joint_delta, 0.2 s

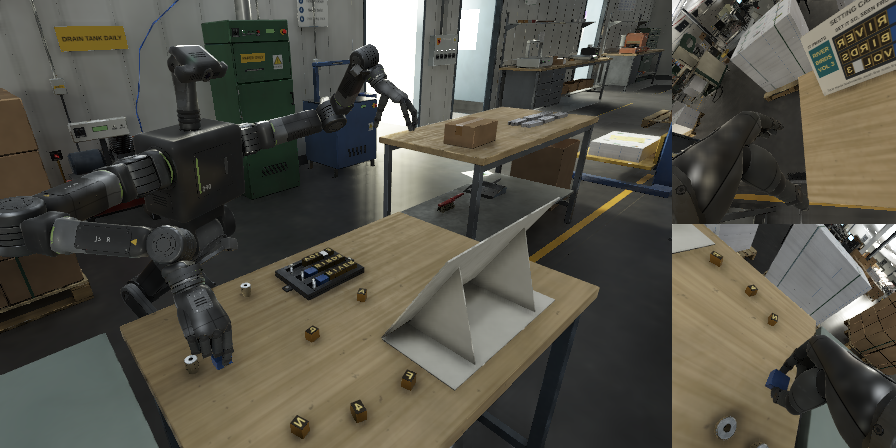R joints 106 78 -107 103 61 -61 57, 505 -460 85, -1 0 -100, 92 -38 -1, 10, tips 15 29 124, 15 64 125, 7 43 64, -10 41 57, -22 41 52. L joints 105 52 -56 86 73 -100 27, 539 338 357, 0 0 -100, -100 1 0, 96, tips 15 12 123, 21 -106 124, 4 -106 125, -13 -107 122, -28 -104 102. Torso joints 244. Base. Camera 980 -852 612, -44 79 -42, 88 47 -4

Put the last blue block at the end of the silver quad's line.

R529517471545583582310490t502515496i502486496m500501499r500501499l500500500 L500499500499500500500500
